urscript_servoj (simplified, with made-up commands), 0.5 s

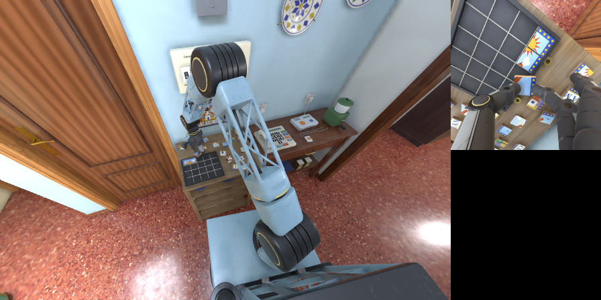R joints -20 44 4 102 -4 34 -12, 678 260 77, 0 0 -100, 78 63 0, 21, tips 0 -22 176, 30 94 176, 0 22 179, -30 94 176. Torso joints 548. Camera 14 189 893, 61 -12 -78, -19 -98 0
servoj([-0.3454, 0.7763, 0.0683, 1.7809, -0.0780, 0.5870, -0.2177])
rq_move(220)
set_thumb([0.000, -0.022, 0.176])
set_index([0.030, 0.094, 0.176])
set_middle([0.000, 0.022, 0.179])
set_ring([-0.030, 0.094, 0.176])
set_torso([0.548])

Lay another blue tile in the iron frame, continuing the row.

servoj([-0.4433, 0.7805, -0.0577, 1.8325, 0.0816, 0.5322, 0.1790])
rq_move(245)
set_thumb([0.000, -0.014, 0.173])
set_index([0.030, 0.095, 0.176])
set_middle([0.000, 0.008, 0.174])
set_ring([-0.030, 0.095, 0.176])
